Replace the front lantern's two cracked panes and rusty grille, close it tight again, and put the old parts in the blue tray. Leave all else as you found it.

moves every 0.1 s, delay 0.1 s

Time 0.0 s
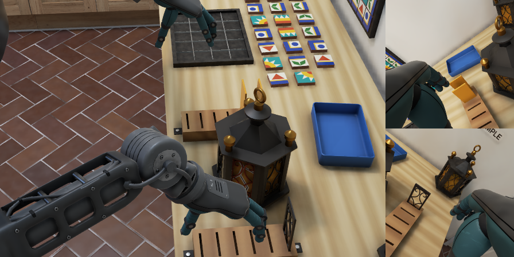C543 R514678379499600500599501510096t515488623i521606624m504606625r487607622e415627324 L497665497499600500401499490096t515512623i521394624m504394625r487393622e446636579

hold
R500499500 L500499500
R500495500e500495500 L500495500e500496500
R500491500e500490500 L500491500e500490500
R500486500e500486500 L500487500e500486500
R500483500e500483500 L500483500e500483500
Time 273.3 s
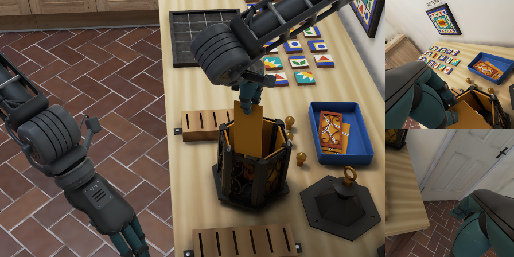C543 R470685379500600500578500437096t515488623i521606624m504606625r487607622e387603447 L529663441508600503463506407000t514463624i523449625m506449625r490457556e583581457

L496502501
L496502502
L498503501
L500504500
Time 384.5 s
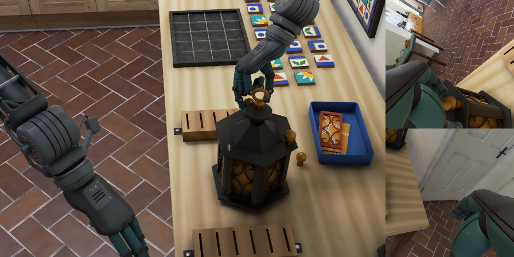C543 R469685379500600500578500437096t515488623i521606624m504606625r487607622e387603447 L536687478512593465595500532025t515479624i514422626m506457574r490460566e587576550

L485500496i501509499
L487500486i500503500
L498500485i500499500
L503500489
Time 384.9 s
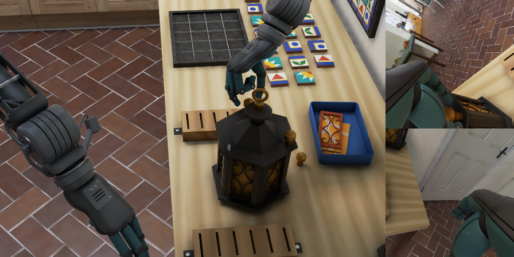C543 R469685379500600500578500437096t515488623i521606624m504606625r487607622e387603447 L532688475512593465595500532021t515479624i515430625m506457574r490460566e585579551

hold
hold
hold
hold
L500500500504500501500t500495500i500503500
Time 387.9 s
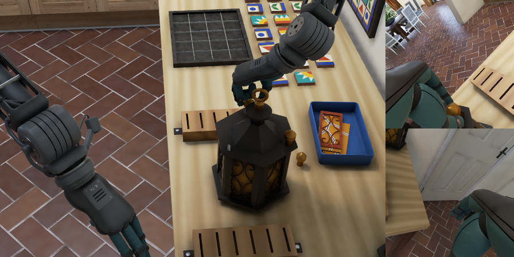C543 R470685379500600500578500437096t515488623i521606624m504606625r487607622e387603447 L533687473500600500598500481012t519473625i516434625m506456565r490459558e587592532

L500485500t497515499i500487500m500500505r500500505
L501473500500496500500t497510499i499491500m500500506r500501506
L501462501500491500500t497504500m500500506r500500505
L502456505500486500500r500500503
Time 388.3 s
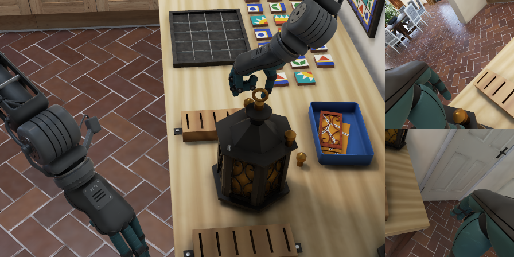C543 R470685379500600500578500437096t515488623i521606624m504606625r487607622e387603447 L533676473500600500599500487031t516486624i515422625m506457572r490460564e590586537

L505456511500483500500m500500502
L509465523500481500500m500500501r500500501
L513477534500481501500
L516494540500481501500
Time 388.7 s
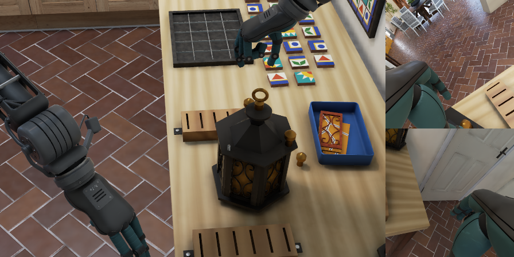C543 R470685379500600500578500437096t515488623i521606624m504606625r487607622e387603447 L536662480500600500599500511031t515485625i515422625m506457574r490460565e592571546

L517508541500481500500
L516517541500481500500
L515521539500481501500
L514521534500484500500
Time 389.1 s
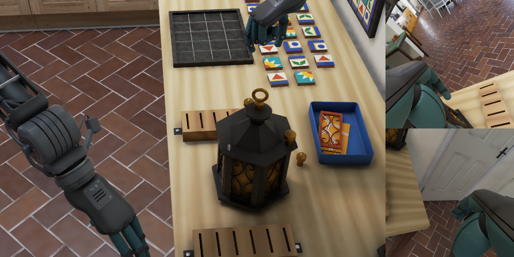C543 R470685379500600500578500437096t515488623i521606624m504606625r487607622e387603447 L543665497500600500592500539031t515485625i515422625m506457574r490460566e592551555

L512518528500486500500
L511517525500487500500
L512518520500488500500
L512519516500489500500
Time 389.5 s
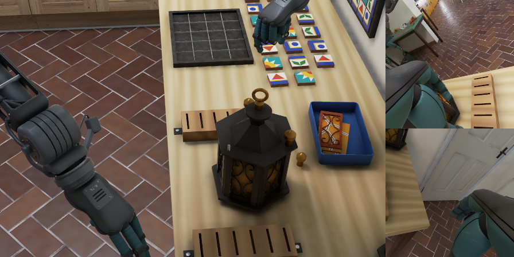C543 R470685379500600500578500437096t515488623i521606624m504606625r487607622e387603447 L548674511500600500581500559031t515485625i515422625m506457574r490460566e591547557

L512520513500490500500
L510517509500491500500
L507511502500494500500
L504507498500496500500
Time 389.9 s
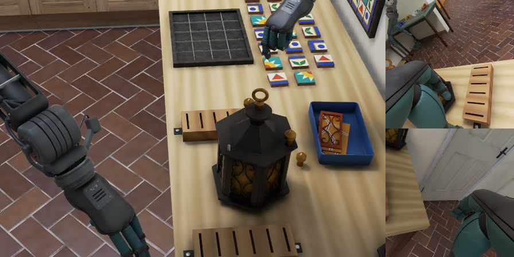C543 R470685379500600500578500437096t515488623i521606624m504606625r487607622e387603447 L553681514500600500572500569031t515485625i515422625m506457574r490460566e591551557

L504506496500497500500
L503506496500497500500
L503506497500497500500e495507505
L503506499500496499500
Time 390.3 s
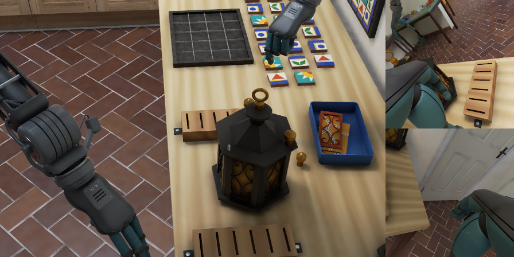C543 R470685379500600500578500437096t515488623i521606624m504606625r487607622e387603447 L554684513500600500570500572031t515485625i515422625m506457574r490460566e591553557

L504507500500496499500
L505508498500496500500
L504507497500496500500
L505506496499496500500
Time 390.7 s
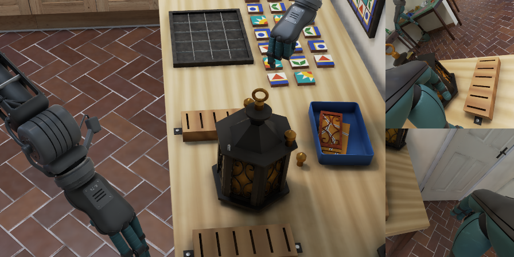C543 R470685379500600500578500437096t515488623i521606624m504606625r487607622e387603447 L555686512500600500566500575031t515485625i515422625m506457574r490460566e589555558

L503506497500497500500
L504510492500495500500
L509517477500488500500e487525505
L511523466500483500500e482534505
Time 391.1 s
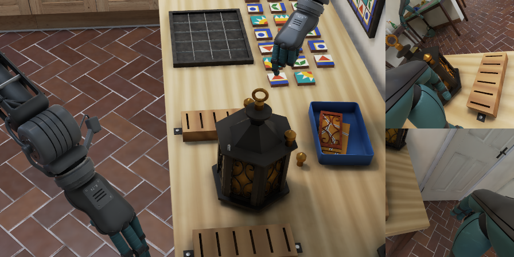C543 R470685379500600500578500437096t515488623i521606624m504606625r487607622e387603447 L558690509500600500560500580031t515485625i515422625m506457574r490460566e587559559

L510524461500481500500e483536501
L511523458500481499500e486536495
L510523459500480500500
L510523459500480500500
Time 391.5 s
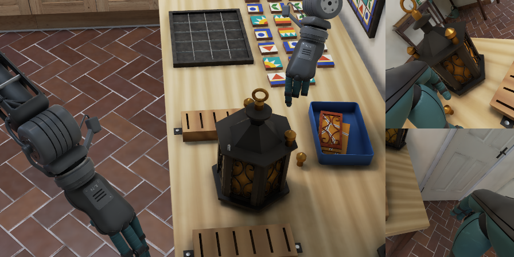C543 R470685379500600500578500437096t515488623i521606624m504606625r487607622e387603447 L563702490500600500532500595031t515485625i515422625m506457574r490460566e579578558

L510523459500481500500
L509524461500482500500
L507525467500483500500
L505524475500486499500
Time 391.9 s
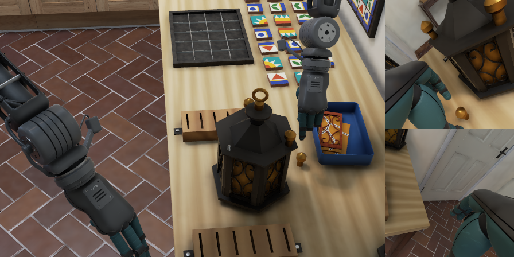C543 R470685379500600500578500437096t515488623i521606624m504606625r487607622e387603447 L567712475499600500508500600031t515485625i515422625m506457574r490460566e578588551

L503520487500492499500
L501513496500497500500
L501506501500499500500
hold
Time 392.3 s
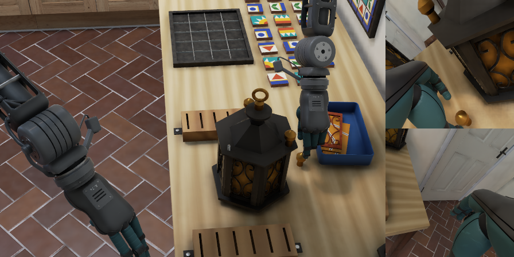C543 R470685379500600500578500437096t515488623i521606624m504606625r487607622e387603447 L568719470500600500497500600031t515485625i515422625m506457574r490460566e572598545

hold
hold
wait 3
L500509498t500495500i500505500
L500517497
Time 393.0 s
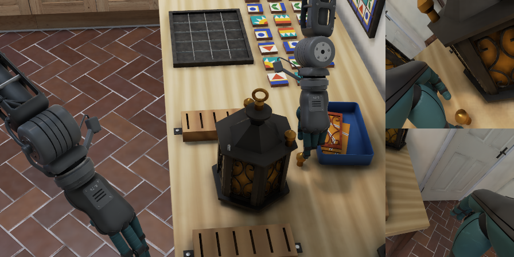C543 R470685379500600500578500437096t515488623i521606624m504606625r487607622e387603447 L568720470500600500497500600031t515485625i515422625m506457574r490460566e571599545

L499521498t500495500
L500520500t500495500i500504500
L500512500i500504500
L499504500t500495500i500504500
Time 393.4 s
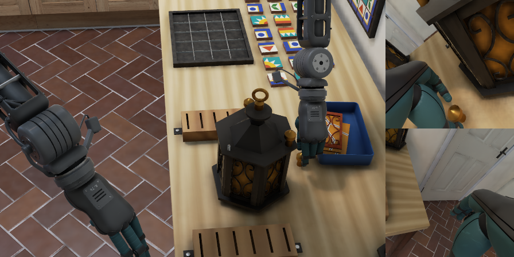C543 R470685379500600500578500437096t515488623i521606624m504606625r487607622e387603447 L568727470500600500497500600023t516480625i515427625m506457574r490460566e565604542

L501500500t500495500i500504500
Lt500495500i500504500
Lt500495500i500504500
Lt500495500i500504500
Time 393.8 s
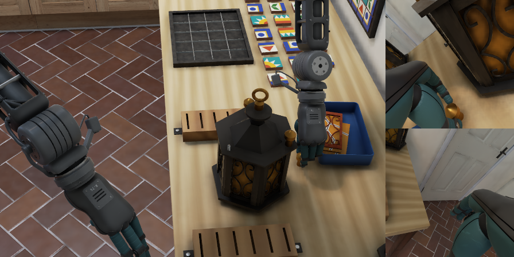C543 R470685379500600500578500437096t515488623i521606624m504606625r487607622e387603447 L568728470500600500497500600014t516473625i515432625m506457574r490460566e564605542

Lt499495500i500504500
Lt500498499i500501500
Lt500493498i501506498m500500499r500500499
Lt501487496i502512496m500500497r500500497
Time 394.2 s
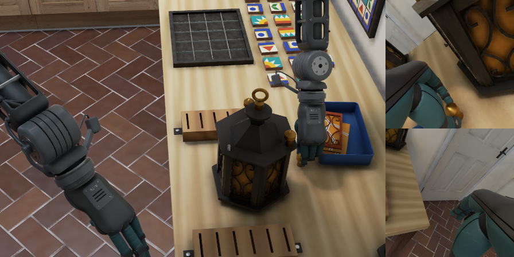C543 R470685379500600500578500437096t515488623i521606624m504606625r487607622e387603447 L568728470500600500497500600011t515471625i515434626m506457574r490460566e564605542

Lt501484495i502515495
L500499500m500500497r500500497
L500494500m500500497r500500497
L501487500499501500500m500500497
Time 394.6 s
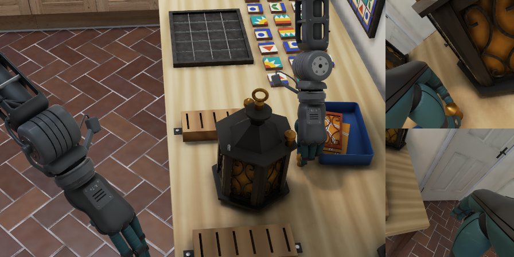C543 R470685379500600500578500437096t515488623i521606624m504606625r487607622e387603447 L568728470500600500497500600009t515470624i516435625m506456571r490460563e564605542

L505477502499507500500m500500497r500500497
L508469504500513500500
L515465506500516500500m500500497r500499497
L516464507500518500500
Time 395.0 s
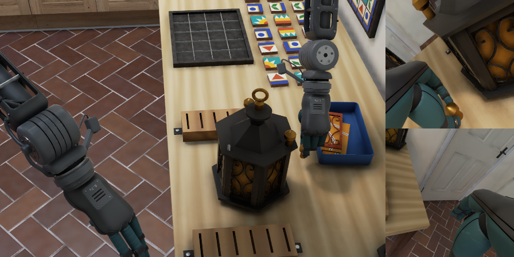C543 R470685379500600500578500437096t515488623i521606624m504606625r487607622e387603447 L569719470500600500506500600009t515470624i515435625m507456567r490460559e574597544

L514463504500519500500t502486496m500500497
L512462497500519500500m500499498r500499499
L505465487500519501500
L498470477501519501500
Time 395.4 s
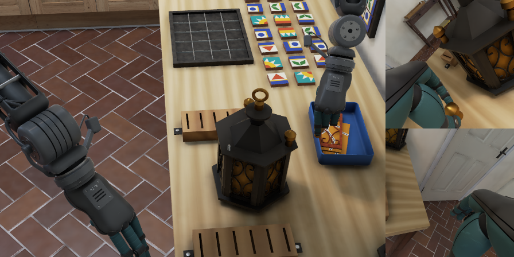C543 R470685379500600500578500437096t515488623i521606624m504606625r487607622e387603447 L576701471501600499537500593009t516470624i515435625m507456564r490458557e592578542

L493476469501519500500m500499499r500499499
L491481465500518500500
L487485464500518500500e512501470
L485488463500519500500e510504467
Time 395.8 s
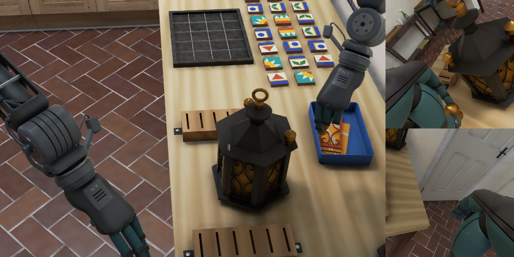C543 R470685379500600500578500437096t515488623i521606624m504606625r487607622e387603447 L573692460500600500558500581010t516470624i515435625m507455563r490457556e598575533

L484488463500519500500
L481488465500519500500
L477488468500519500500
L474487471500518500500
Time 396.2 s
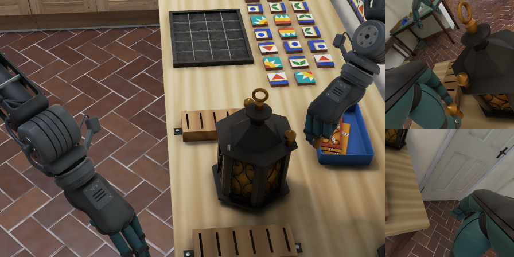C543 R470685379500600500578500437096t515488623i521606624m504606625r487607622e387603447 L566687444500600500579500562010t516470624i515435625m507455563r490457556e601577519

L469486477500518500500e502502469
L466486484500518500500
L463486492500519500500
L462487501500519500500
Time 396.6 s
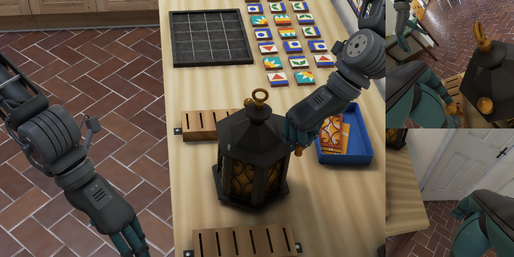C543 R470685379500600500578500437096t515488623i521606624m504606625r487607622e387603447 L554681434500600500593500538010t516470624i515435625m507455563r490457556e602579506

L462488507500518500500
L462489511501518500500
L461491513501519501500e497502480
L462495513500519501500
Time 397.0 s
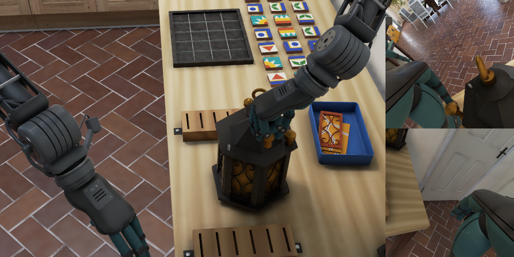C543 R470685379500600500578500437096t515488623i521606624m504606625r487607622e387603447 L535676437500600500600500507010t516470624i515435625m507455563r490457556e601580497

L466505512500518500500
L471514511500516500500
L482516507500512500500
L493514502500507500500
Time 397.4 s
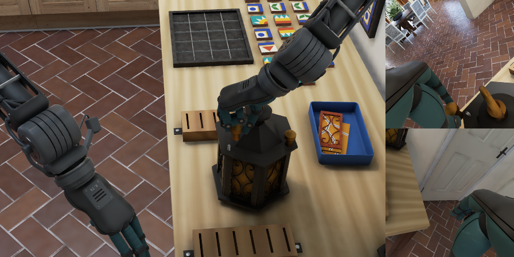C543 R470685379500600500578500437096t515488623i521606624m504606625r487607622e387603447 L522678441500600500599500484010t516470624i515435625m507455563r490457556e598584490

L500508500
L500503500
hold
hold
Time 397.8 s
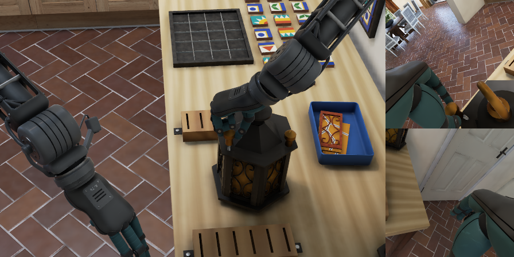C543 R470685379500600500578500437096t515488623i521606624m504606625r487607622e387603447 L521682442500600500597500477010t516470624i515435625m507455563r490457556e595586487

hold
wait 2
L500501502
L500503504
L500503504500501500500
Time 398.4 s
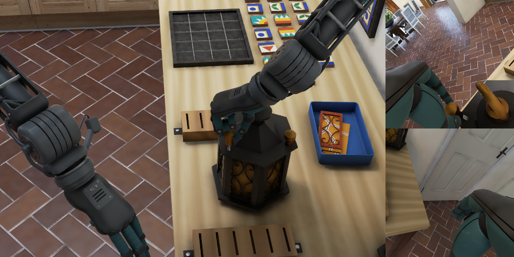C543 R470685379500600500578500437096t515488623i521606624m504606625r487607622e387603447 L521682442500600500597500478010t516470624i515435625m507455563r490457556e595586488

L501503502
hold
hold
hold
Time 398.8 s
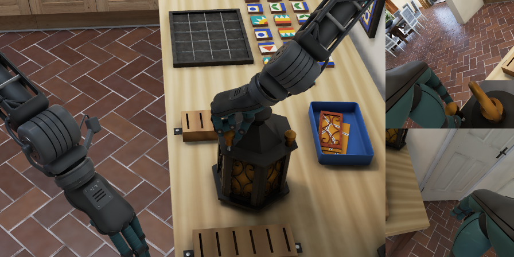C543 R470685379500600500578500437096t515488623i521606624m504606625r487607622e387603447 L521683443500600500597500477010t516470624i515435625m507455563r490457556e595587488

hold
L500500499
Lt500485496i502515496
L500502499
L500504500
L500505500
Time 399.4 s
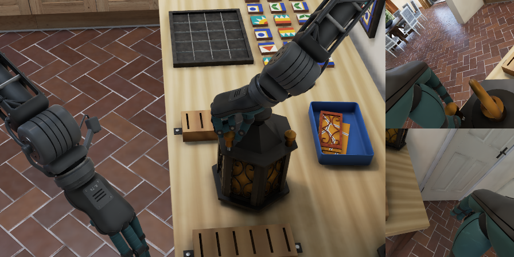C543 R470685379500600500578500437096t515488623i521606624m504606625r487607622e387603447 L521684443500600500597500477010t515470624i515435625m507455563r490457556e595587488

L500505500
L500505500
L500504500
L500504500
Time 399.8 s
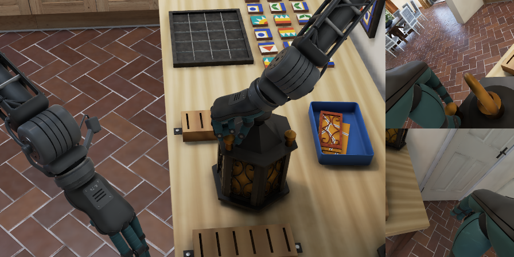C543 R470685379500600500578500437096t515488623i521606624m504606625r487607622e387603447 L521686443500600500597500477010t515470624i515435625m507455563r490457556e594589488

L500504500500502500500
L500500500500500500500
hold
L500500500
